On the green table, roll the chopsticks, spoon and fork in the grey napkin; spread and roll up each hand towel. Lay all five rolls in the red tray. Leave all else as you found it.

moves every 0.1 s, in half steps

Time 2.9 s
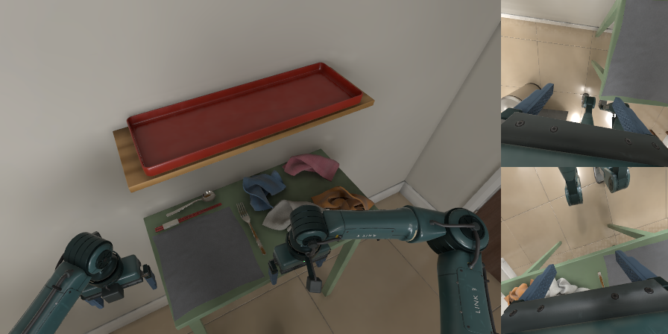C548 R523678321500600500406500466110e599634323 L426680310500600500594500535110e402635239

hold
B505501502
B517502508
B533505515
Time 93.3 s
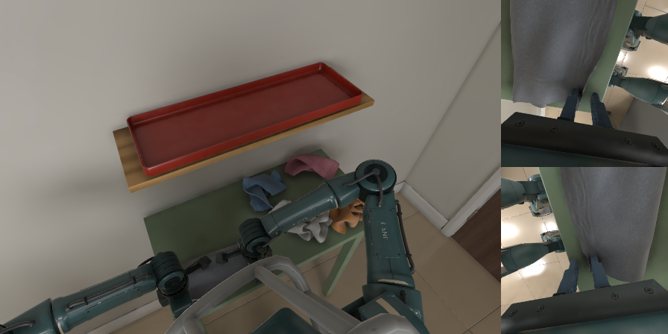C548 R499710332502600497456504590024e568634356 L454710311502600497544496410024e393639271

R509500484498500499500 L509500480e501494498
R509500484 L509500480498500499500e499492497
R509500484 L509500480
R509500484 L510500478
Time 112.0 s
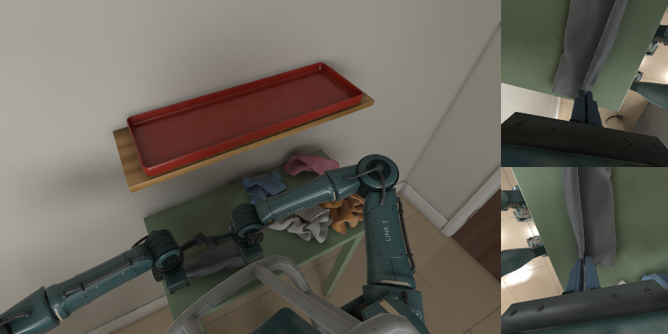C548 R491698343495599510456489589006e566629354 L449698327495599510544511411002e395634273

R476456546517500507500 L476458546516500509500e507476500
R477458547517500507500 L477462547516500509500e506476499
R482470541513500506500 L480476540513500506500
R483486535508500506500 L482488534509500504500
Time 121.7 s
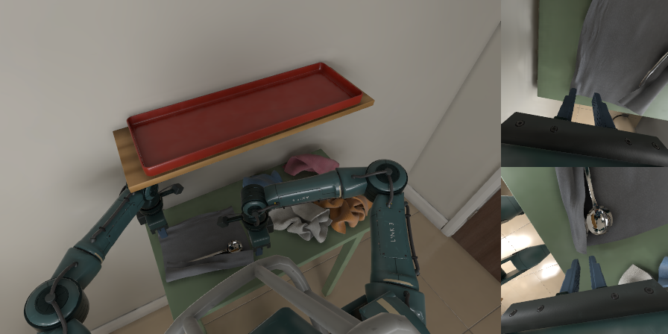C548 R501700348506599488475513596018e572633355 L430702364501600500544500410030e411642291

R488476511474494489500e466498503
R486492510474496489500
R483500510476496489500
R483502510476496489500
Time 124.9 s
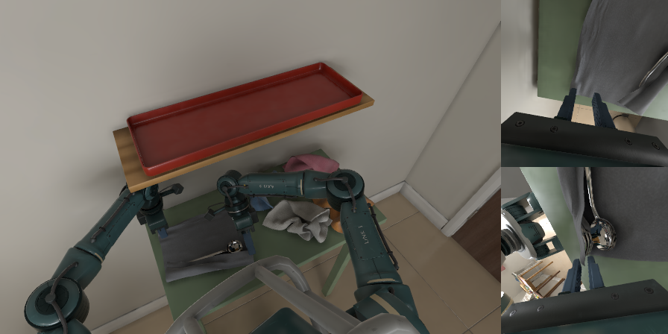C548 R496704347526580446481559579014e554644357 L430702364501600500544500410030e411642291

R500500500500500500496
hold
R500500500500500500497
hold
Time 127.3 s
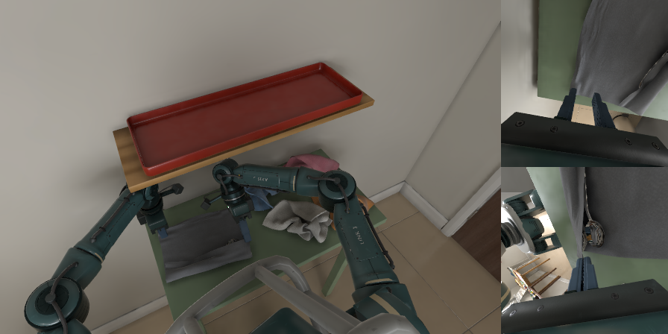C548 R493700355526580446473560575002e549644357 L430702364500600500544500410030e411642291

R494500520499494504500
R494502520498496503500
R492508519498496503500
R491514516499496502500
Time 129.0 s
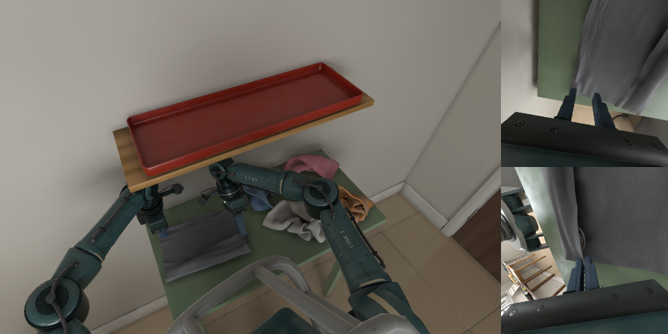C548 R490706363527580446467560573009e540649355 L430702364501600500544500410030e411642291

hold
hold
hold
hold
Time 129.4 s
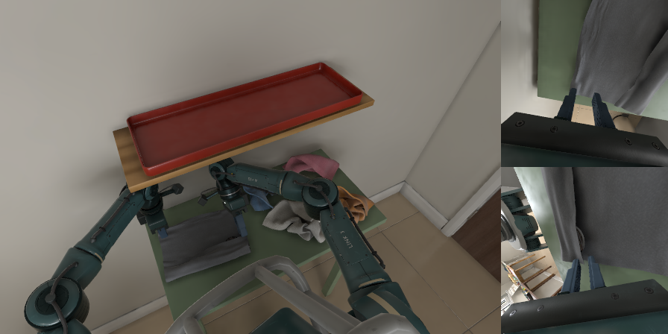C548 R490706363527580446467560573016e540649355 L430702364501600500544500410030e411642291

R499500502502500501500
R497498508505500503500
R493498514508500506500
R490500518509500504500
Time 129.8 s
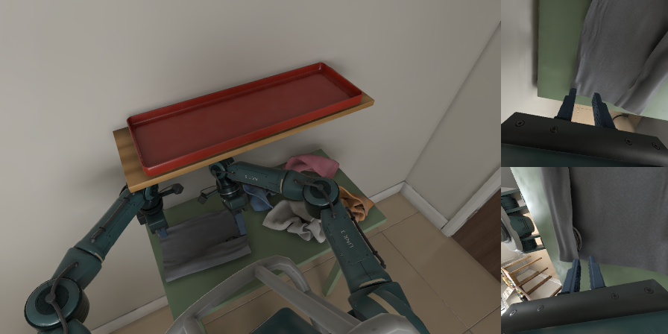C548 R489706365524583449465556575016e540648355 L430702364500600500544500410030e411642291

R490498518511500505540
R489488509519500508540e518470502
R488476499525502513540
R487470494530502513540
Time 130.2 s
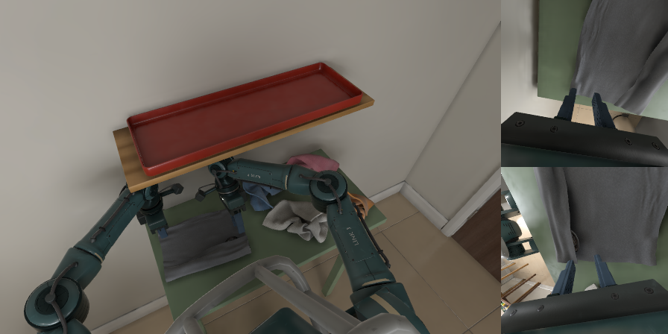C548 R486703366518591462463542583041e544643356 L430702364501600500544500410030e411642291

R487472491530502513540
R489480480527502514540
R493490468524504511500
R493496464522504510500
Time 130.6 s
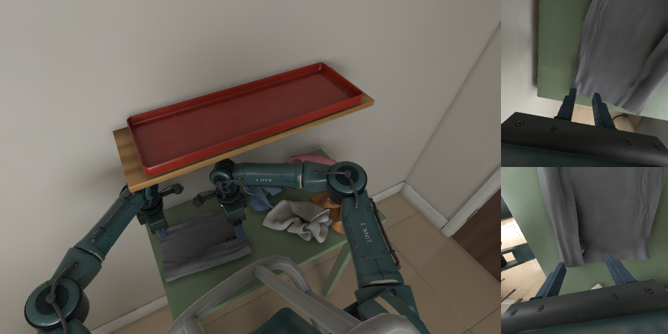C548 R484699361509598481462521590077e552636356 L430702364501600500544500410030e411642291

R494496462522502510500
R496496463521502512500
R497496466519504511500
R497498479513502506500
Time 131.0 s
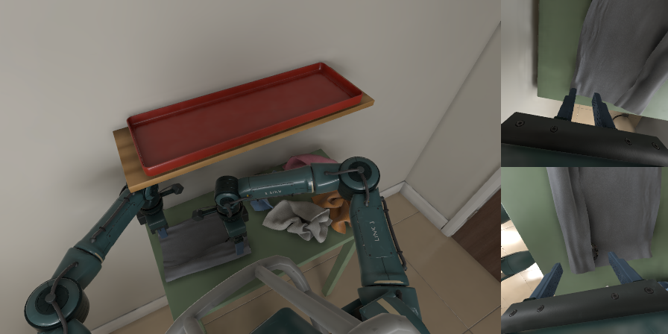C548 R483698353501600496463504593085e557631355 L430702364501600500544500410030e411642291

hold
hold
hold
R501514498500502500500
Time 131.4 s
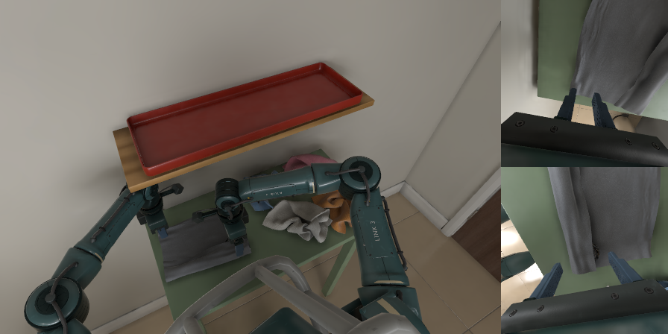C548 R483699353501600497463503593085e558631355 L430702364501600500544500410030e411642291

R501530498502504501500e497502501
R501536498504504501500e499506502
R501532498506504502500e496510502
R501528498
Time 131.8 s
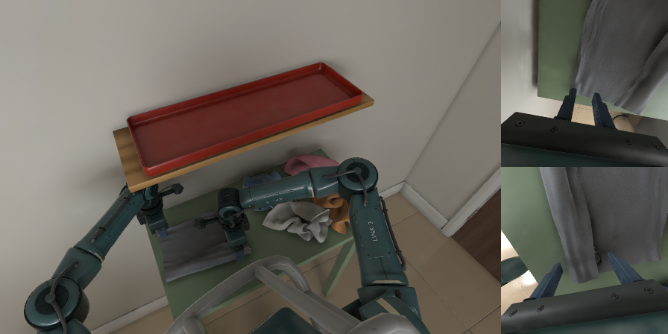C548 R484706353500600500465500594085e557632356 L430702364500600500544500410030e411642291

R500522500
R500520500
R500518500500500500497
R501510498
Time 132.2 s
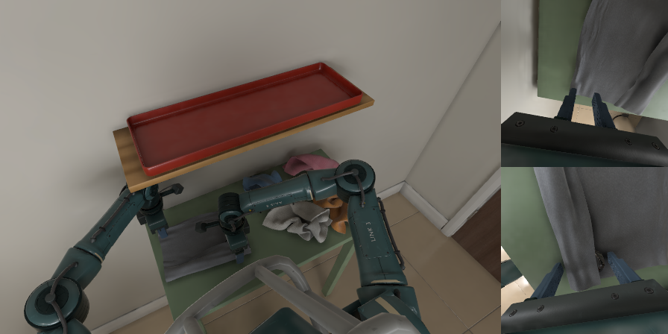C548 R484710353500600500466500594082e557634356 L430702364501600500544500410030e411642291

R501502498500500500497
R501500498
R502500497500500500497
hold
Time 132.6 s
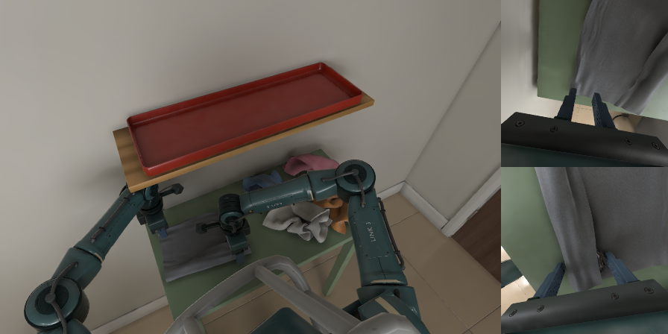C548 R484710352500600500466500594077e557635356 L430702364501600500544500410030e411642291

R502498497500500500497
hold
R502500497500500500497
R502500497
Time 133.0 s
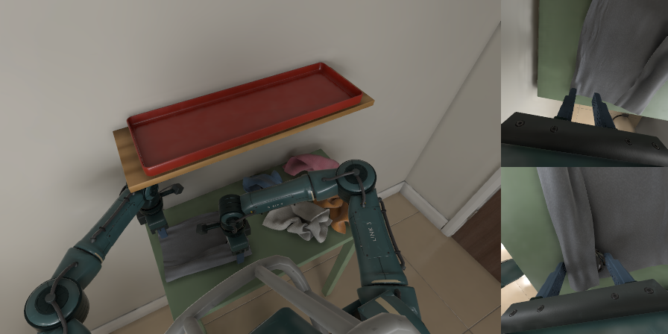C548 R484710352500600500466500594071e557634356 L430702364501600500544500410030e411642291

R502500497500500500497
hold
R498500499500500500497
hold
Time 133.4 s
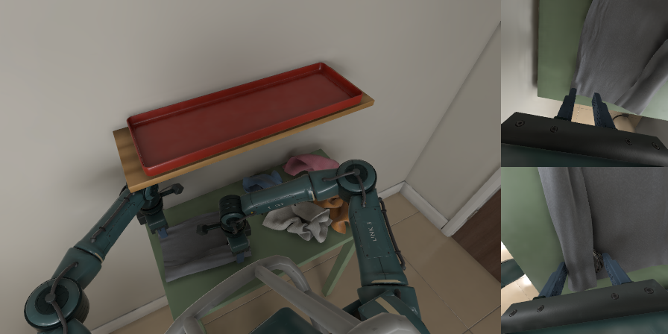C548 R485710351500600501466499594065e558634356 L430702364501600500544500410030e411642291

R500500500500500500497
hold
R500500500500500500497
hold
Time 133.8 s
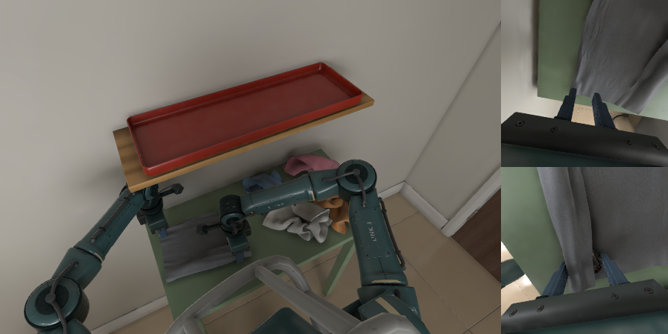C548 R485710351500600501466499594059e558634356 L430702364501600500544500410030e411642291

R500500500500500500497
hold
R500500500500500500497
hold
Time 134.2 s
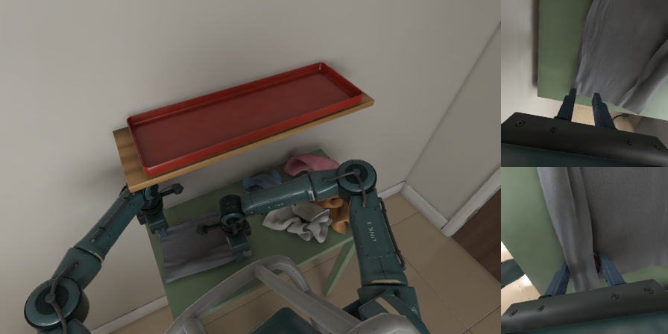C548 R485710351500600501466499594053e558634356 L430702364501600500544500410030e411642291

R500500500500500500509
R500498500
R500496500
R500494500
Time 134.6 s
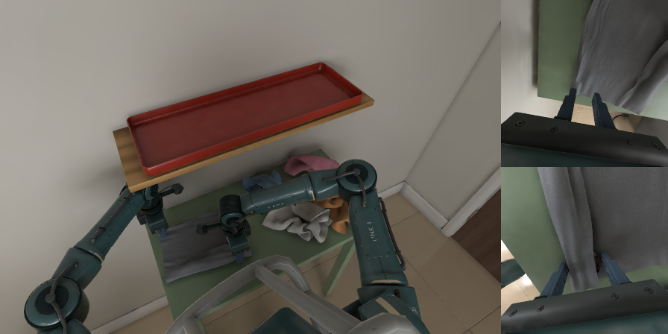C548 R485709351500600501466499594062e558634356 L430702364501600500544500410030e411642291

R502488501
R501472506
R498458511
R498452513
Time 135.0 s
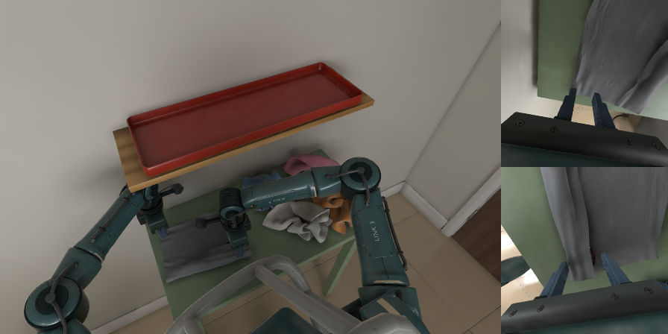C548 R484703353500600501466499594062e559632356 L430702364501600500544500410030e411642291

R498458521500498500497
R494478537498494499500
R488494553500488500497
R488502557500486500500
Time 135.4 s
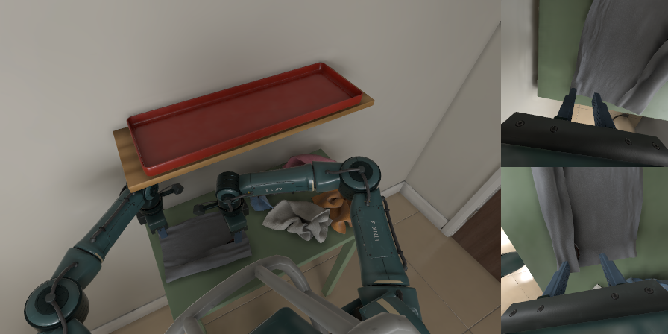C548 R483698360500600500461500592056e558631355 L430702364501600500544500410030e411642291

R485504560500488500497
R478514567
R472522573500498500497e457518499
R470524576
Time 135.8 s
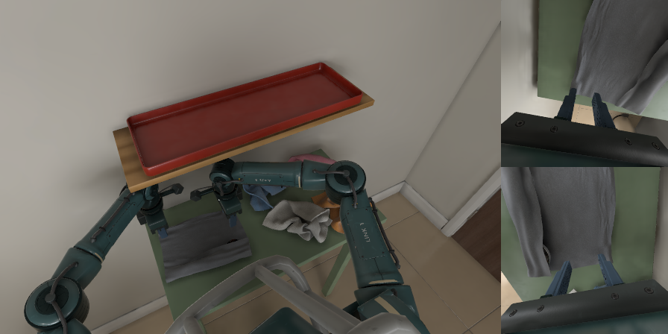C548 R479701374500600500456501590050e551635356 L430702364500600500544500410030e411642291

R473518564502500501497
R486512534
R496504509502500501497
hold
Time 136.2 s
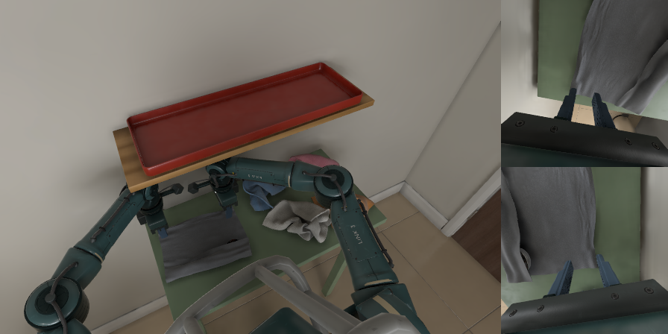C548 R475703383500600500456500590044e545638355 L430702364500600500544500410030e411642291

R500498500500500500497
hold
R500500500500500500497
hold
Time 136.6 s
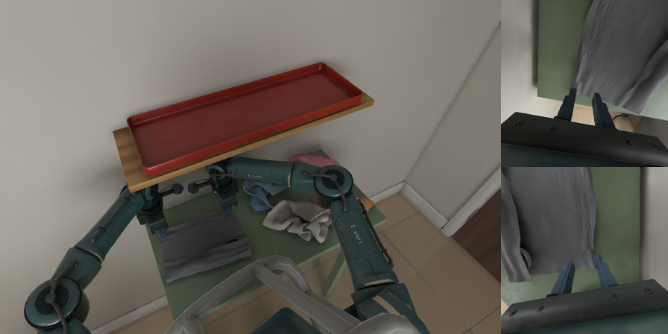C548 R475703383500600500456500590038e545638355 L430702364501600500544500410030e411642291

R500500500500500500497
hold
R500500500500500500494
R498508503 L502508508
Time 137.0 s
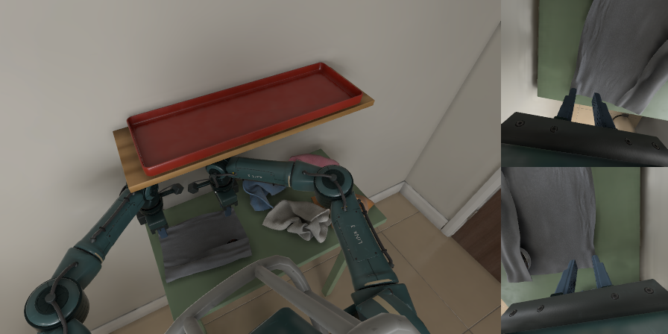C548 R475703383500600500456500590029e545638355 L430702364501600500544500410030e411642291

R497516508 L501520516
R496520509 L503526521
R496520509 L501526520
R498520506 L503522514
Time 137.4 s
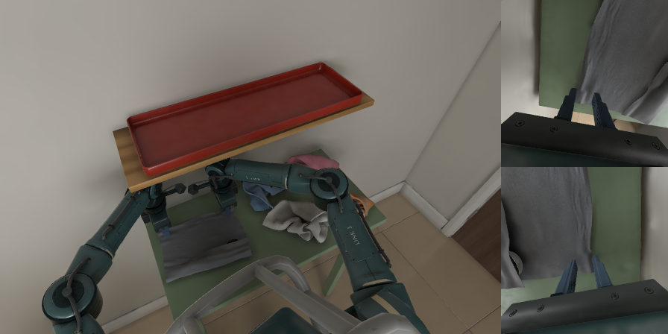C548 R474708385500600500456500590029e543640355 L431707368501600500544499410030e415645295

R499518504500500500497 L501520506
R499516502500500500497 L500516500
R500516500 L498514499
R501512498 L500510500
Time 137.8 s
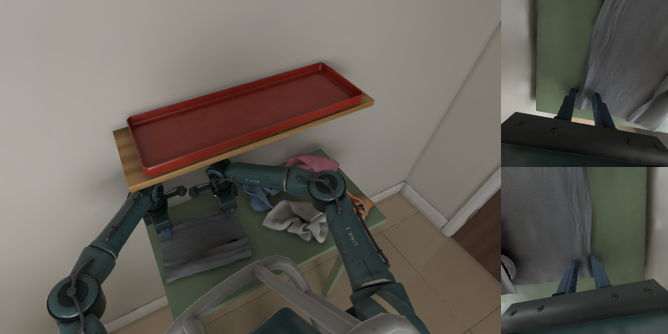C548 R474711385500600500456500590026e543642355 L431710369501600500544500410030e416647295

hold
hold
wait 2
R502504497498500499494 L502504497499500502494
R505504493 L505504493
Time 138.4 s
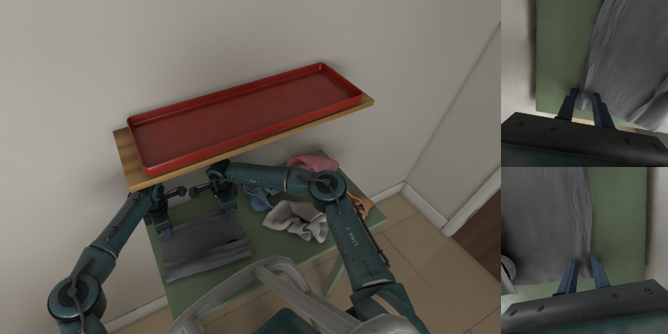C548 R474711385500600500456500590025e543642355 L431710369500600500544500410029e416647295

R506504492500500500494 L503504492500500500494
R506504492 L503504492e491490492
R503504495498500499495 L502504494500500500494e495492497
hold
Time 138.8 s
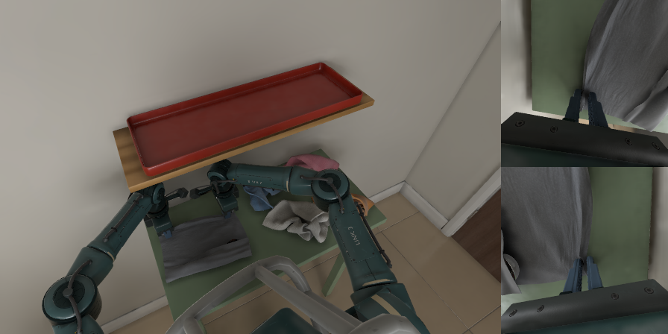C548 R475711383500600500456500590010e545642356 L432710367500600500544500410013e414646294

R500504500500500500497 L500504500500500500496
hold
R501504498501500498497 L500504500500500500497
hold
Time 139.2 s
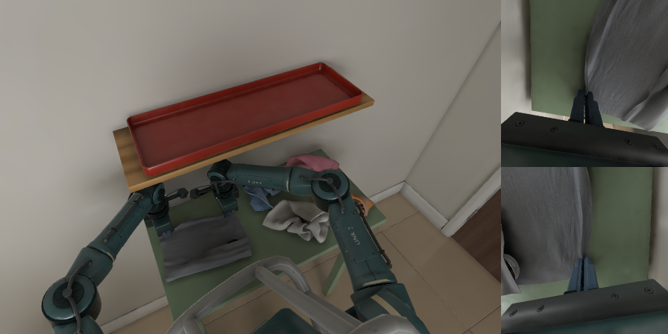C548 R475711383500600500456500590002e545642356 L432710367500600500544500410002e414646294

R500504500498500499500 L497504501500500500497
hold
hold
R505488493504500501504 L503488492505498503504
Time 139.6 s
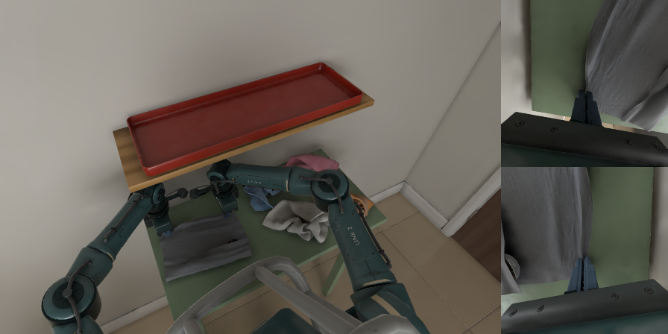C548 R475711383500600500456500590002e544642356 L432710367500600500543500410002e414646294

R507474486509500504500 L506474487508498506500
R508464481513500506500 L510464482511500505500
R508464481511500505500 L511464481511500505500
R509468480511500505500 L510470478511500505500
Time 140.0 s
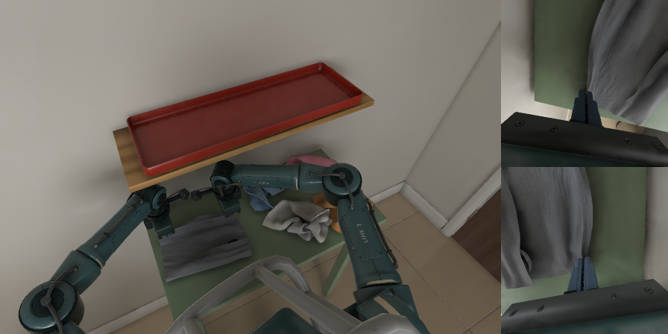C548 R477704380497600508456492590002e551636356 L434704363496600507544508411002e408641289

R510470475512500508500 L511472474511500505500
R512472472512500508500 L513474470511500505500
R513474470511500505500 L514476469513500506500
R511476469511500505500e526470494 L514478469513500506500e480474472
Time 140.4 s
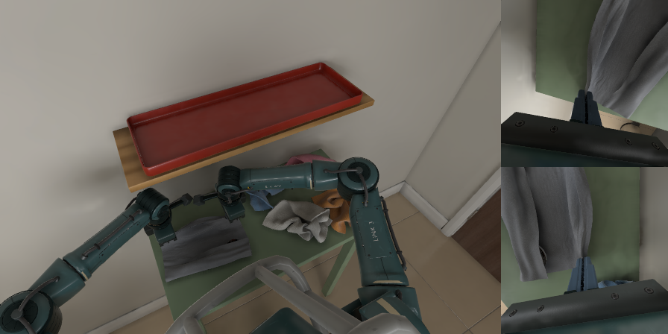C548 R479698374492598516457482588002e558631355 L436698357492598517543519412002e403636283

R513476467513500506500 L515480467511500505500e482474473
R514476466513500506500 L517478465511502505500
R515480464511500505500 L517480461511500505500
R516482462509500504500 L518482459511500505500
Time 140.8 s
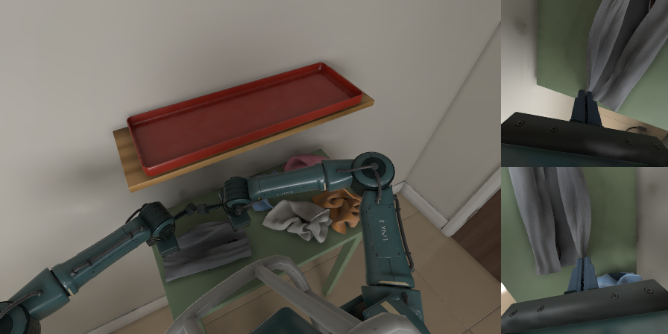C548 R482694368488596524458473586002e564625354 L439694350488596524542527413002e399631277

R517482461509500504500 L520480460511500505500
R517480461511500505500 L518480459510500507500
R517482465511500505500 L517482461508500506500
R510488478 L511490476505500503500
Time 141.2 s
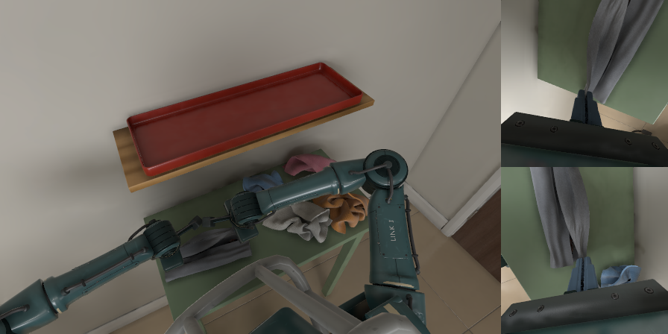C548 R486689358484593533459463583002e568622352 L444689340484593533541537416002e396628273

L506496492
L500500500
hold
hold
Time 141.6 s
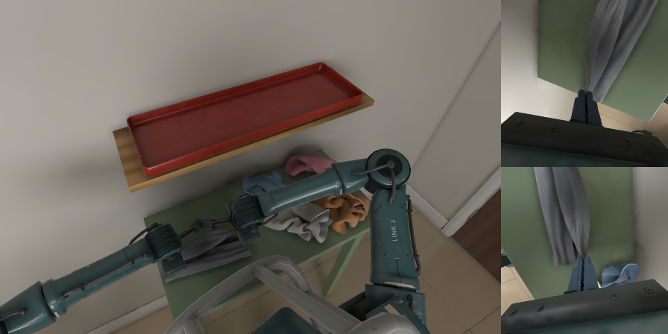C548 R486689357484593533459463583002e568621352 L444689339483593533541537417002e396627272

hold
hold
R500500500502500501500 L499500502
hold
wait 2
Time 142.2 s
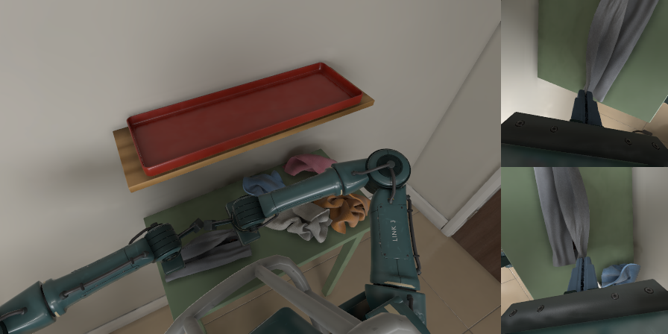C548 R486689357483593534459462583002e569621352 L444689340483593533541537417002e396628272

R509508480503500502500 L509508480506500502500e497492491
R517516461509500504500 L518516459509500504500
R523518453511500505500 L522518447511500505500
R522518454509500504500 L519520450509500504500
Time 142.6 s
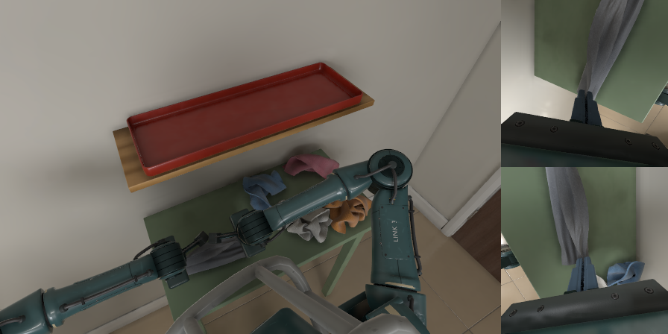C548 R490691351481590539460457581002e570621352 L447692332481590539540543419002e395627271

R519526462505500503500e496496499 L518528459505500503500
R513532470503500502500e486506503 L514536469502500501500
R510534475e485512507 L512538472502500501500
R511536476 L511538474
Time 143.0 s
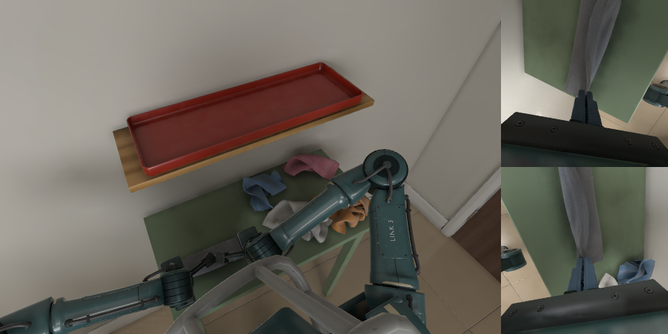C548 R493698344479589542461453580002e568623352 L450699325480589542539546420002e395629272

R510532482 L509532480
R505528489 L506528485
R504528491498500499500 L505526489498500499500
R503526492 L504524491
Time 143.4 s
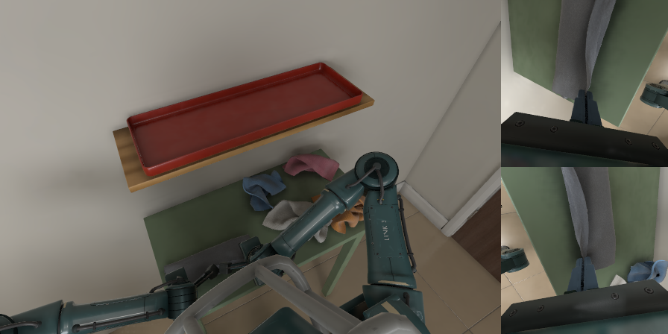C548 R494704341480589541461454580002e565626354 L452705321480589541539546420002e395633274

R503516495 L502514494498500499500
L502506497
R500500500
hold
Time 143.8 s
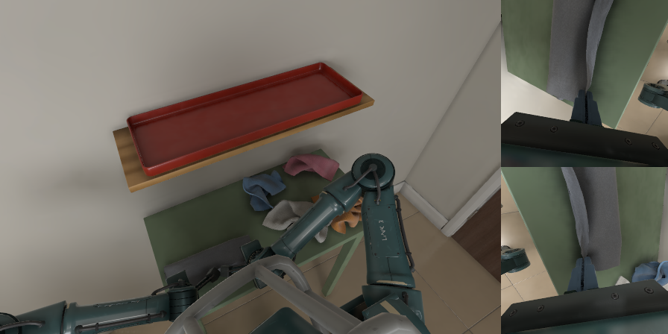C548 R495706340480589541461454580002e565628354 L452707320480589541539545420002e395634274

hold
hold
R500502500491500496522 L499500502492500497522
R501504498484500491500 L500502500486500493500
R501504498482500490500 L500504500482500490500
